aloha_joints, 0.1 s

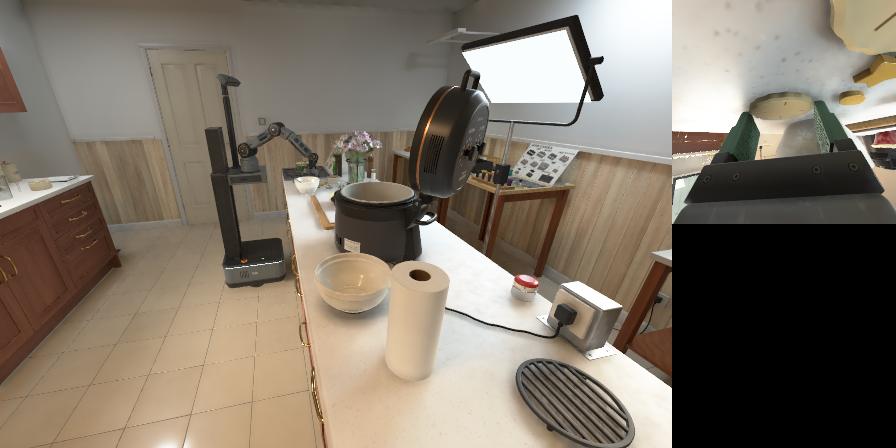R joints 32 54 78 -43 55 -63, 468 -385 22, -29 -48 -83, 85 -53 1, 68. Torso joints 568. Base. Camera 204 -2320 545, 21 89 -40, 97 -24 -1
[0.566, 0.945, 1.365, -0.753, 0.968, -1.094, 0.73, 0.568, 0.000, 0.000, 0.000]

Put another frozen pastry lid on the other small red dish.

[0.560, 0.933, 1.387, -0.754, 0.964, -1.083, 0.72, 0.568, 0.000, 0.000, 0.001]
